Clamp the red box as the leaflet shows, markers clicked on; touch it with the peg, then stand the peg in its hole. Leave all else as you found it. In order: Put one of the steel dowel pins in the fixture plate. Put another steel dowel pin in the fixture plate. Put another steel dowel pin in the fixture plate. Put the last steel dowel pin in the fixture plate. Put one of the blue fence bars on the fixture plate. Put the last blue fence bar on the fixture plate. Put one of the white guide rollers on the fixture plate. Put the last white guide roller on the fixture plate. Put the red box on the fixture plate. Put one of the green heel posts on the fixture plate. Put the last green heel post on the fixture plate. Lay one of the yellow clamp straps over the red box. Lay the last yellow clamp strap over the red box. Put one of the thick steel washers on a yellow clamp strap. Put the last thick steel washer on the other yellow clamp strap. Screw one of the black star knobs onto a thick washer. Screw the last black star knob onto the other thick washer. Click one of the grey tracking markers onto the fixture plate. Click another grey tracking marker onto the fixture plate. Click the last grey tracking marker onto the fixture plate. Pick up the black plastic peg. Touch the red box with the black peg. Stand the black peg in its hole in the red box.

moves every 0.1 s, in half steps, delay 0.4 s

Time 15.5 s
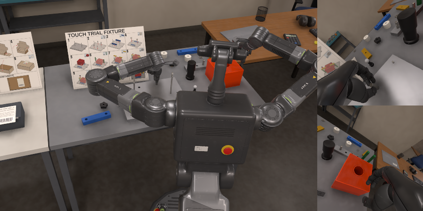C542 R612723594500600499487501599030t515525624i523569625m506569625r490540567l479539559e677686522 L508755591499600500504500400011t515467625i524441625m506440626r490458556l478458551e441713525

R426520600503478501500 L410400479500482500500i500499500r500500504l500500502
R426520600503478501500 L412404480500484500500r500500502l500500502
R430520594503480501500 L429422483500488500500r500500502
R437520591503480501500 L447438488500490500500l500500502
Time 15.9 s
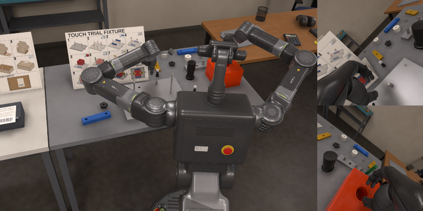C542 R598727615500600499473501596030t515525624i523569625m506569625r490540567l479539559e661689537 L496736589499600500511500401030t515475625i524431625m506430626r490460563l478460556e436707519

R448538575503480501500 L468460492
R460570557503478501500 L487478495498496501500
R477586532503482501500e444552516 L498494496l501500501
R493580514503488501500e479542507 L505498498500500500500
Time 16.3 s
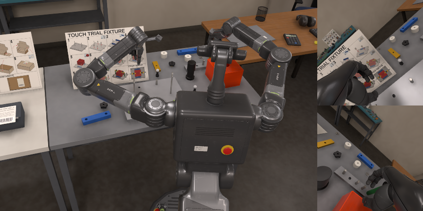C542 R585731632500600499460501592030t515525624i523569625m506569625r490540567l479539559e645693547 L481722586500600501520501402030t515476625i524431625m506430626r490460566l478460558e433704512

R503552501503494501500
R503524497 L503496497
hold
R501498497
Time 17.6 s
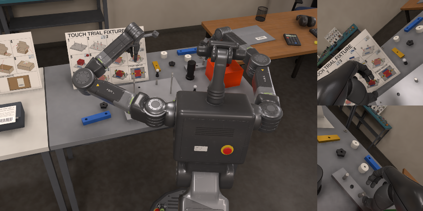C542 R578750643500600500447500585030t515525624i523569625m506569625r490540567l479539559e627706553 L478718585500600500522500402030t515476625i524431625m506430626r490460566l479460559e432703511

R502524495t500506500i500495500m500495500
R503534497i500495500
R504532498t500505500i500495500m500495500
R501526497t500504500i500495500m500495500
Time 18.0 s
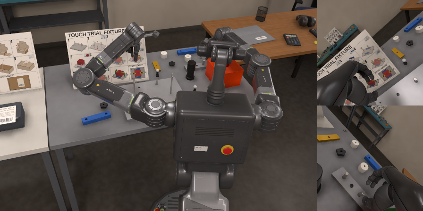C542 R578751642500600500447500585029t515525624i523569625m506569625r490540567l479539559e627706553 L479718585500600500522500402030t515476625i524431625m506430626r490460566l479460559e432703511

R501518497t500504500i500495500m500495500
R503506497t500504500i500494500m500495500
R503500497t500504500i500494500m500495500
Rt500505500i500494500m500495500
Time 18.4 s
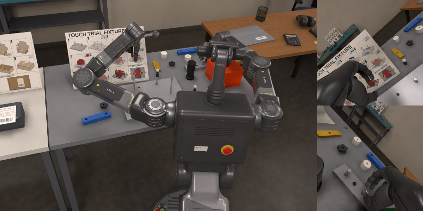C542 R579758642500600500447500585016t515532624i524562626m506563625r490540567l479539559e628710553 L479718585500600500522500402030t515476625i524431625m506430626r490460566l479460559e432703511

Rt500505500i500494500m500495500
Rt500502499i500498499m500499499
Rt500506497i499497498m500498498r500500498
Rt501510496i499496497m500497497r500500497l500500497
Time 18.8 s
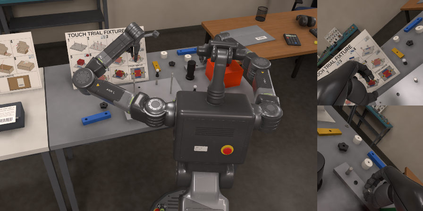C542 R579759642500600500447500585007t515535625i524556626m506557625r490540567l479539559e628710553 L479718585500600500522500402030t515476625i524431625m506430626r490460566l479460559e432703511

Ri499496498m500496498
Rt501508498r500500497l501500497
Rr500500497l501501498
Rr500500497l501501498
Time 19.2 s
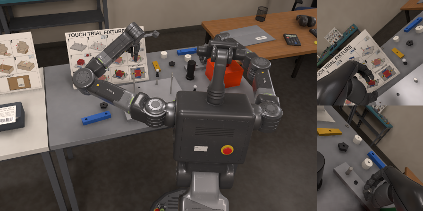C542 R579759642500600500447500585004t515537624i524555625m506556625r490540565l479539558e628710553 L479718585500600500522500402030t515476625i524431625m506430626r490460566l479460559e432703511

R501486497r500500497l500500498
R501466497r500500497l500500498
R500442496
R499426492r500501497l500501498
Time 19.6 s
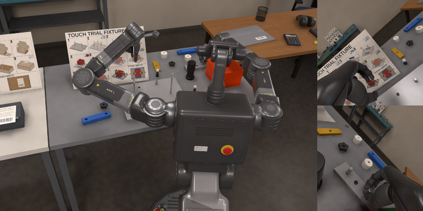C542 R579759642500600500447500585003t515537624i524554625m506556625r490540561l479540555e628710553 L479718585500600500522500402030t515476625i524431625m506430626r490460566l479460559e432703511

R490414478
R480400461e513440494
R472396442e525434487
R463400427r499501499l500501499e526436484
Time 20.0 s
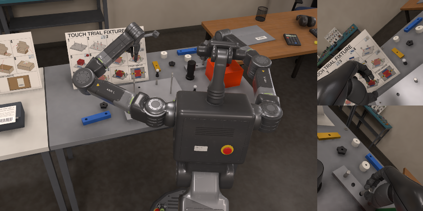C542 R578750642500600500447500585003t515537624i524554625m506556625r490540558l479540553e628706553 L479718585500600500522500402030t515476625i524431625m506430626r490460566l479460559e432703511

R455422413e528448483
R444448398e524454485
R440474389497500499500r500502499e523464483
R438488385e517466484
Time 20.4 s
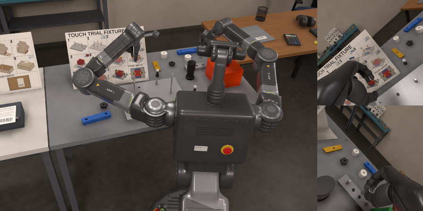C542 R573730632500600500447500585003t515537624i524554625m506556625r490541557l478541551e634694550 L479718585500600500522500402030t515476625i524431625m506430626r490460566l479460559e432703511

R438496383
R438498383
R436498384
R436496384e477468493
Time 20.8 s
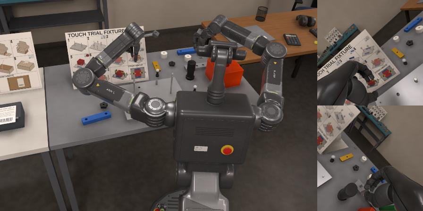C542 R561724611500600500447500585003t515537624i524554625m506556625r490543556l478542551e639685546 L479718585500600500522500402030t515476625i524431625m506430626r490460566l479460559e432703511

R436498384e468464492
R438498383e457464493
R438504385e449468494
R439512387
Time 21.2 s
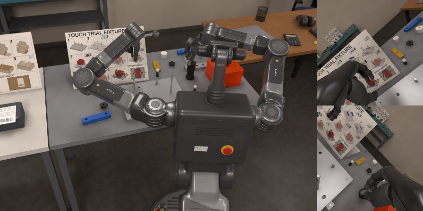C542 R547724589500600500447500585003t515537624i524554625m506556625r490543556l478542551e637680545 L479718585500600500522500402030t515476625i524431625m506430626r490460566l479460559e432703511

R442532394
R449560404
R457584418
R463600431
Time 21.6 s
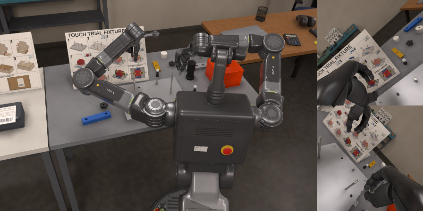C542 R534725566500600500447500585003t515537624i524554625m506556625r490543556l478542551e627673543 L479718585500600500522500402030t515476625i524431625m506430626r490460566l479460559e432703511

R472598447e444574531
R485586465e463600536
R495558483e482592530
R499526494
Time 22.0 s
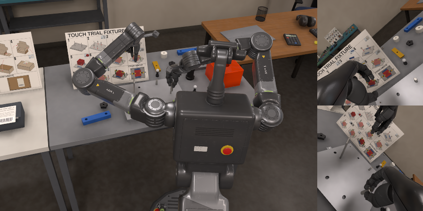C542 R525740549500600500447501585003t515537624i524554625m506556625r490543556l478542551e614675545 L479718585500600500522500402030t515476625i524431625m506430626r490460566l479460559e433703511

hold
R501496497
hold
hold
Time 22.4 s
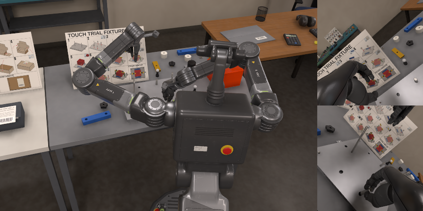C542 R522753545500600499447501585003t515537624i524554625m506556625r490543556l478542551e610691551 L479718585500600500522500402030t515476625i524431625m506430626r490460566l479460559e433703511

R504500498502500499500
R504502498e497516503
R503506497t502508497e495522504
R501510497e498522505
R502510499e497518503
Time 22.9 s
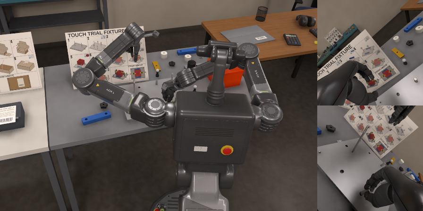C542 R522753545500600499447501585003t515537624i524554625m506556625r490543556l478542551e610691551 L479718585500600500522500402030t515476625i524431625m506430626r490460566l479460559e433703511

R502510499e497518503
R503510497e499514503
R503512497e497520503
R503496497e497496499
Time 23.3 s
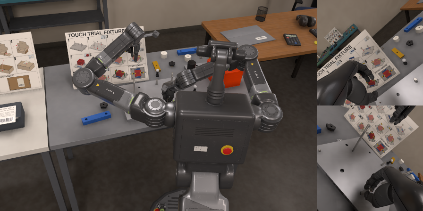C542 R522755545501600500447500585003t516537624i524555625m506556625r490543556l478542551e609695552 L479718585500600500522500402030t515476625i524431625m506430626r490460566l479460559e433703511

hold
R502494499
hold
Rt500506498
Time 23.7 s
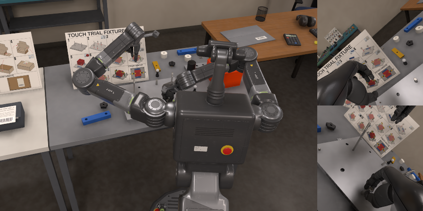C542 R522756545500600501447500585002t516538623i524555625m506556625r490543556l478542551e609697552 L479718585500600500522500402030t515476625i524431625m506430626r490460566l479460559e433703511

hold
R501490497
R501480497
R501478497
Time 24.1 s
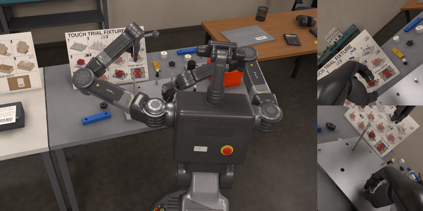C542 R522756545501600500447500585003t516538623i524555625m506556625r490543556l478542551e609696552 L479718585500600500522500402030t515476625i524431625m506430626r490460566l479460559e433703511

hold
R504494498
hold
hold
R501498497502500499500
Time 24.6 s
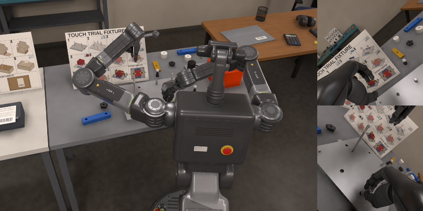C542 R522753545501600500447500585003t516538623i524555625m506556625r490543556l478542551e610694552 L479718585500600500522500402030t515476625i524431625m506430626r490460566l479460559e433703511

R501502497504500500500e496508502
R501506497505500502500t499507498e497520503
Re498528505
R502502499503500501500
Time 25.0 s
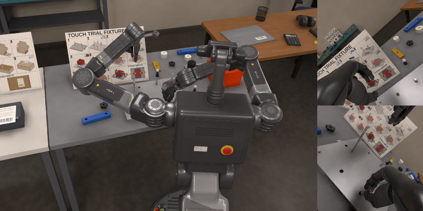C542 R523753545501600500447500585003t516538623i524555625m506556625r490543556l478542551e610694551 L479718585500600500522500402030t515476625i524431625m506430626r490460566l479460559e433703511

R502504499
R501508497
R500510496
R501510497
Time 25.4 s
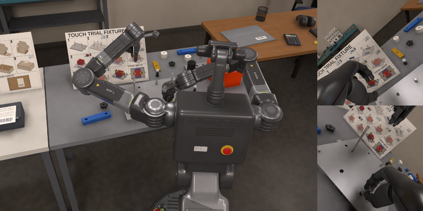C542 R522754545500600503447498585003t516538624i524555625m506556625r490543556l478542551e609698552 L479718585500600500522500402030t515476625i524431625m506430626r490460566l479460559e433703512

R502510499e499518503
R504512498e499524503
R504510498e501520502
R501510497e498514501
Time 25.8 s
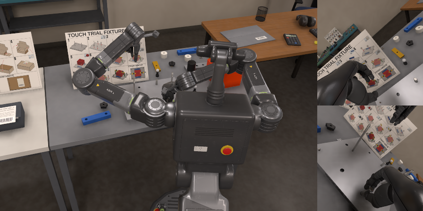C542 R522756545500600503447497585003t516538624i524555625m506556625r490543556l478542551e609699552 L479718585500600500522500402030t515476625i524431625m506430626r490460566l479460559e433703512

R501508497e496514502
hold
hold
hold
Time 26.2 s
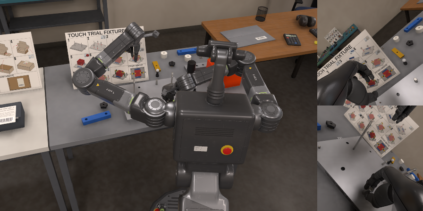C542 R522759545500600503447497585003t516538624i524555625m506556625r490543556l478542551e609703553 L479718585500600500522500402030t515476625i524431625m506430626r490460566l479460559e433702511

hold
Rt499505499 L525504511500506500500
R502496499t500502499i499498499m500498499 L547514527500512500500
Rt500500499i500501500m500501500 L576524548500518500500
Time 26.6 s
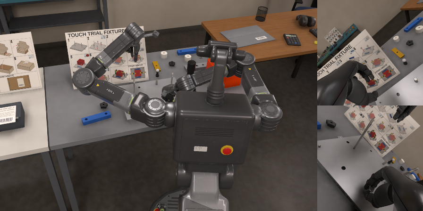C542 R522759545500600503447497585003t516538624i524555625m506556625r490543556l478542551e609704553 L479718585500600500522500402030t515476625i524431625m506430626r490460566l479460559e433703512

R502492499t500499500i500502500 L593530557500522500500
R504470498t500498500i500502500m500502500 L602534562500526500500
R511446500t500498500i500502500m500503500 L604534563500526500500e556506572
R541434508500506500500t500496500i500505500m500505500 L604534563503526501500e561504569
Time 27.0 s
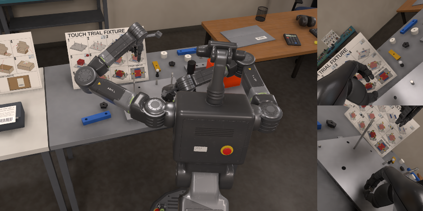C542 R522759545500600503447497585004t516537624i524555625m506557625r490543556l478542551e609704553 L487721590500600500515500401030t515476625i524431625m506430626r490460566l479460559e436703518

R575438517500512500500t500490500i500512500m500510500r500499502l500499501 L604532563503526501500e563504564
R608448527498518501500r500498506l500498505 L605534565502526499500
R623454531498520501500m500506500r500498504l500499504 L606534567502526499500
R628460533498520501500r500497504l501499506 L605536565502526499500
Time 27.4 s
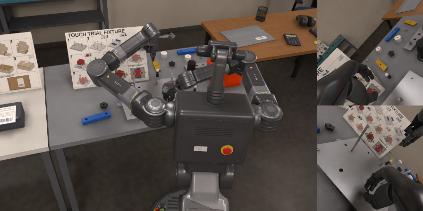C542 R525751545500600503448497585010t516534624i524558625m506560625r490543556l478542551e612700553 L507728603500600499497499400030t515476625i524431625m506430626r490460566l479460559e447704533

R628460533500520500500r500499505e626488469 L604534563502526499500
R627462531499520498500l501499504e621486458 L602532562502526499500
R627460531499520498500r500501503l500500502e621488447 L603534564502526499500
R629460530497520499500 L603534566502526499500
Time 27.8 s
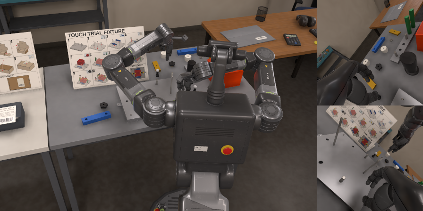C542 R548742551499600503460497591029t516525624i524569625m506569625r490540561l478540555e635696550 L528736617500600499479499402030t515476625i524431625m506430626r490460566l479460559e463706545

R627460531498522501500r500500501 L597534562502524499500
R627460531500522500500 L573538547502518499500
R626460532499520498500 L543540529504512498500
R624460533499520498500e580506419 L516526512504506498500
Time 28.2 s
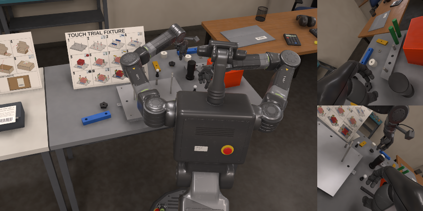C542 R573734558500600502472498596029t516525624i524569625m506569625r490540565l478539559e659694540 L549743630500600499462499408030t515476625i524431625m506430626r490460566l479460559e483709554

R621460532499520498500e569504419
R623460531499522498500
R620462530497520499500
R603468527498516501500
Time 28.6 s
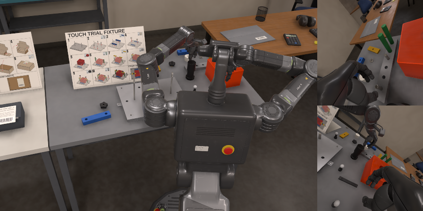C542 R599727565500600501487499599029t516525624i524569625m506569625r490540566l478539559e678696524 L560751637500600500453500412030t515476625i524431625m506430626r490460566l479460559e496713557

R577474521500512500500
R544484511502508499500 L497498499
hold
hold
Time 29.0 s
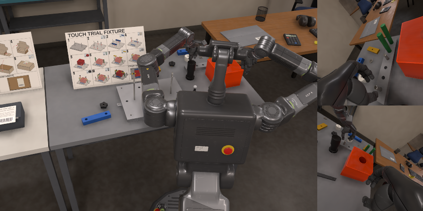C542 R623720570499600500500500600029t516525624i524569625m506569625r490540566l478539559e688698510 L560751637500600500453500412030t515476625i524431625m506430626r490460566l479460559e496713557

hold
hold
hold
R493498499 L497496497
